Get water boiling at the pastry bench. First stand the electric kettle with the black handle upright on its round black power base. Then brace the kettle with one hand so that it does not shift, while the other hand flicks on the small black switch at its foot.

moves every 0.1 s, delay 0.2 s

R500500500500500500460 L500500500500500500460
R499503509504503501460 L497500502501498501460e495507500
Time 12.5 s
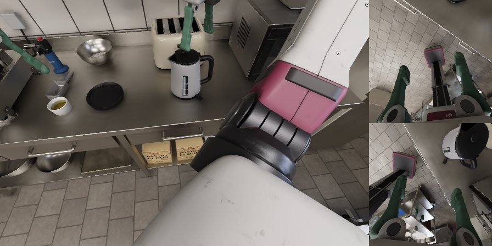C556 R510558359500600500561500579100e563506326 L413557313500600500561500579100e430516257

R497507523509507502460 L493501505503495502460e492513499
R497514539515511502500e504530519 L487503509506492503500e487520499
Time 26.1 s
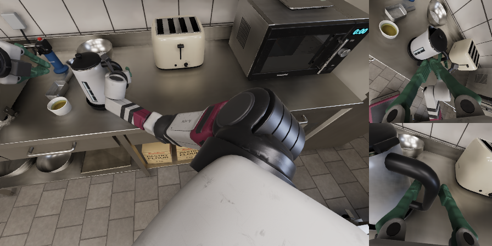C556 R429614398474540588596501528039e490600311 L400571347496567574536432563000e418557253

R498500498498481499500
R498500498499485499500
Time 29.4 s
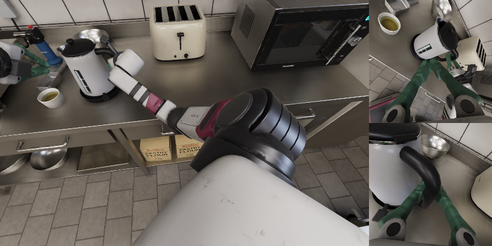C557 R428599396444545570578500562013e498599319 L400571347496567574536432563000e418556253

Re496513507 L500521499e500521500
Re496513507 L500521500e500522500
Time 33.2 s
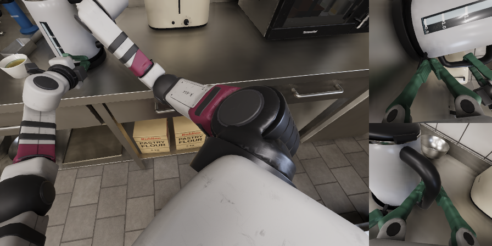C556 R428558397444544570578500562013e489579332 L416581369496528596499404528000e433570258

hold
hold
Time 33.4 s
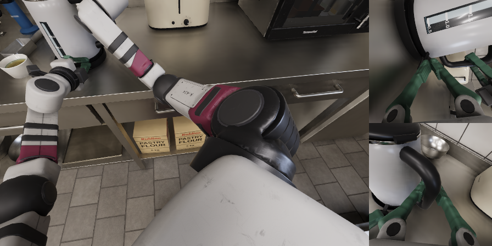C556 R428558397444544570578500562013e489579332 L416582369495527596499404527000e433570259

R500499500500499500531 L501500498499501500500
L501494495
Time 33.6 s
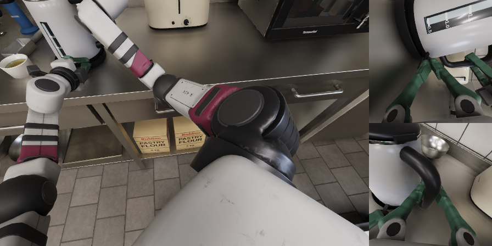C556 R428558397444544570578500562013e489579333 L416582369495527596499404527000e433570259

R501499499 L500486491
L500480486500500499540
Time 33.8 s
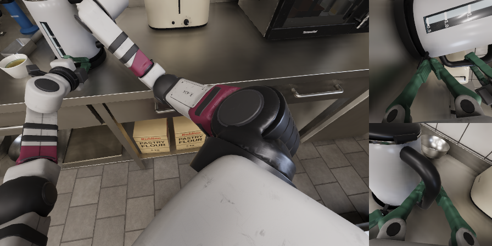C557 R428557396444544570578500563013e490579332 L416581368496528596499404528000e433572257

R501499498 L499484477500502499540
R501499498 L498491471500504499540
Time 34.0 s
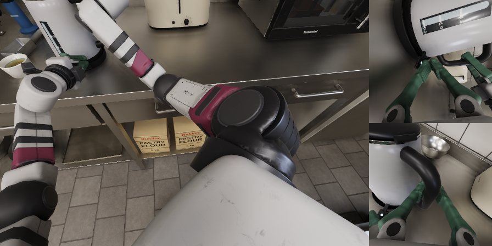C557 R428557396444544570578500563017e490579332 L416577366496528596499404528000e433573256

R503497495 L498497474500504499540
R507494491 L499499481500504500537
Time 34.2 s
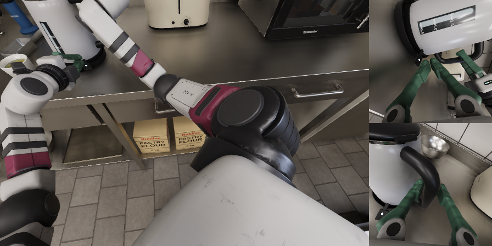C556 R428557396444544570578500563038e490580333 L416574359499528596499404528007e431581252

R512492486 L500500490
R515490482 L501500497
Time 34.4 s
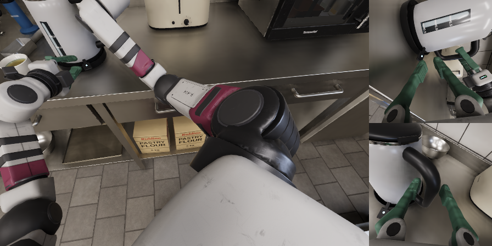C556 R430556394444544570578500563044e491580333 L416574355501528596500404528025e431584250

R517491479501501500500
R518493476
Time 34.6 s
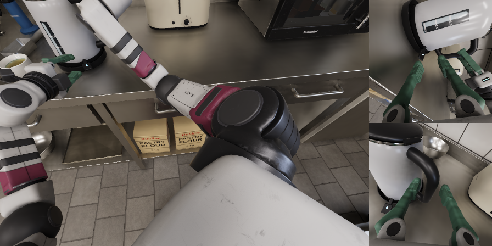C556 R433554390444544570578500563044e491581333 L416574354502528596500404528042e431585249

R519496474
R520498474500500500500
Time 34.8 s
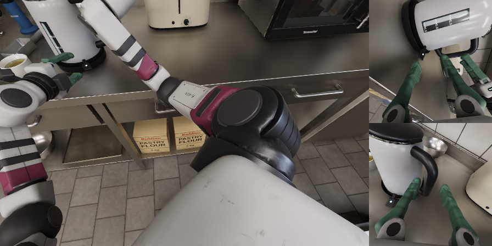C557 R436552386444543571578500562044e491582332 L416574354502528596500404528044e431585249

R517499480501500501500
R512500487
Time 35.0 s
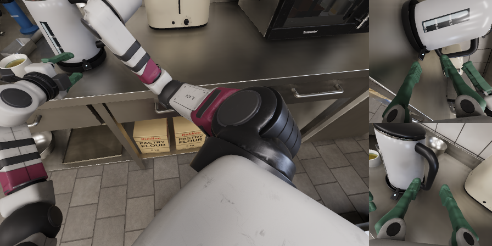C556 R440552380444543571578499562044e492584331 L416574354502528596500404528044e431584249

R506501493
hold
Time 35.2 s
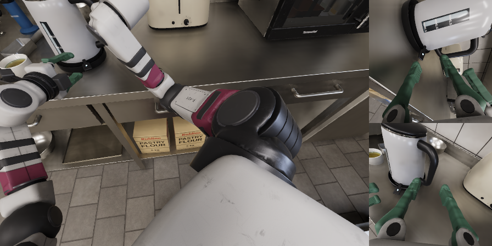C556 R444551376443541571578500562044e493587330 L416574354502528596500404528044e431585249

hold
hold
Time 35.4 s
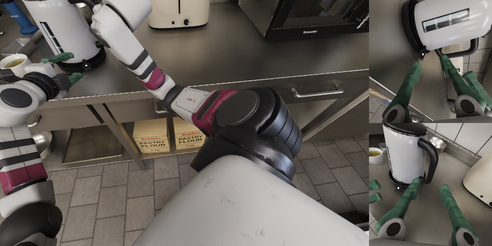C556 R445552375444542571578500562044e493587330 L416574354502528596500404528044e431584249

hold
hold
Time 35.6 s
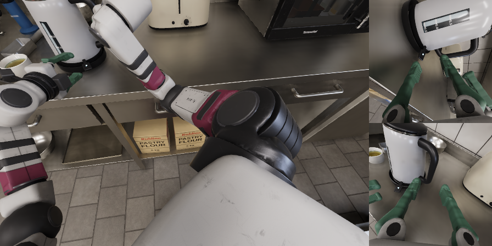C556 R444552375444542571578500562044e493587330 L416574354502528596500404528044e431584249

hold
hold
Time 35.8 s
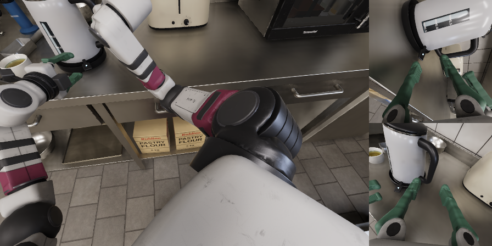C556 R444552375444542571578500562044e493587330 L416574354502528596500404528044e431585249

hold
hold
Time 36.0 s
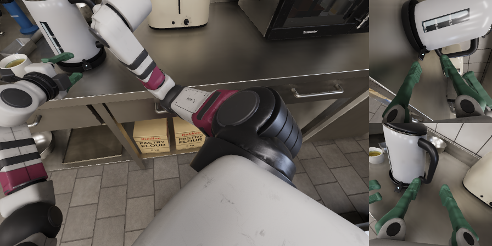C556 R444552375444542571578500562044e493587330 L416574354502528596500404528044e431585249

hold
hold
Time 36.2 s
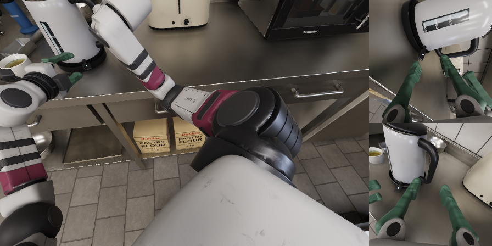C556 R444552375444542571578500562044e493587330 L416574354502528596500404528044e431585249

done
